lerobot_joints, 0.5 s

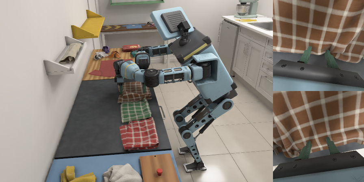R joints 118 7 -85 98 84 -95 92, 443 42 820, 1 0 -100, -3 -100 0, 50. L joints 119 8 -83 63 -98 94 52, 618 39 820, 0 0 -100, 4 100 0, 46. Torso joints 304. Base. Camera 577 1551 1600, -4 -88 -46, -100 7 -4
{"right_j1.pos": 117.8, "right_j2.pos": 7.2, "right_j3.pos": -85.4, "right_j4.pos": 97.9, "right_j5.pos": 84.4, "right_j6.pos": -94.7, "right_j7.pos": 92.0, "right_grip.pos": 46, "left_j1.pos": 118.7, "left_j2.pos": 8.2, "left_j3.pos": -82.7, "left_j4.pos": 62.9, "left_j5.pos": -97.7, "left_j6.pos": 93.6, "left_j7.pos": 51.8, "left_grip.pos": 42, "t1.pos": 304.2, "forward.pos": 0.0, "left.pos": 0.0, "turn_left.pos": 0.0}

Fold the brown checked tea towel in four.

{"right_j1.pos": 117.3, "right_j2.pos": 7.3, "right_j3.pos": -85.8, "right_j4.pos": 97.9, "right_j5.pos": 83.9, "right_j6.pos": -94.3, "right_j7.pos": 92.0, "right_grip.pos": 46, "left_j1.pos": 118.2, "left_j2.pos": 8.1, "left_j3.pos": -82.9, "left_j4.pos": 62.7, "left_j5.pos": -97.9, "left_j6.pos": 93.3, "left_j7.pos": 51.7, "left_grip.pos": 42, "t1.pos": 304.2, "forward.pos": 0.0, "left.pos": 0.0, "turn_left.pos": 0.0}
